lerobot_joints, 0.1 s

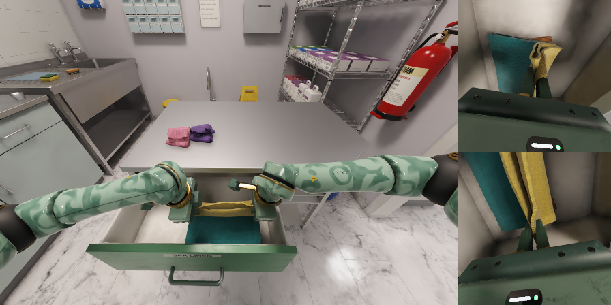R joints 99 33 -100 119 -143 89 -27, 489 -82 766, 25 11 -96, 97 0 25, 8. L joints 75 38 -74 122 90 -106 20, 485 107 765, 24 -16 -96, 97 0 24, 7. Torso joints 181. Base. Head 0 40. Camera 226 0 1222, 77 0 -64, 0 -100 0
{"right_j1.pos": 98.9, "right_j2.pos": 32.7, "right_j3.pos": -99.6, "right_j4.pos": 118.5, "right_j5.pos": -142.7, "right_j6.pos": 88.8, "right_j7.pos": -26.5, "right_grip.pos": 7, "left_j1.pos": 75.5, "left_j2.pos": 38.3, "left_j3.pos": -73.7, "left_j4.pos": 121.7, "left_j5.pos": 89.6, "left_j6.pos": -105.8, "left_j7.pos": 19.6, "left_grip.pos": 7, "t1.pos": 180.9, "forward.pos": 0.0, "left.pos": 0.0, "turn_left.pos": 0.0, "pan.pos": 0.0, "tilt.pos": 39.9}

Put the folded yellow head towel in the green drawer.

{"right_j1.pos": 97.9, "right_j2.pos": 32.6, "right_j3.pos": -99.4, "right_j4.pos": 118.0, "right_j5.pos": -140.4, "right_j6.pos": 88.8, "right_j7.pos": -27.4, "right_grip.pos": 5, "left_j1.pos": 75.2, "left_j2.pos": 38.2, "left_j3.pos": -74.2, "left_j4.pos": 120.9, "left_j5.pos": 92.0, "left_j6.pos": -105.8, "left_j7.pos": 20.1, "left_grip.pos": 4, "t1.pos": 180.9, "forward.pos": 0.2, "left.pos": 0.0, "turn_left.pos": 0.0, "pan.pos": 0.0, "tilt.pos": 39.9}
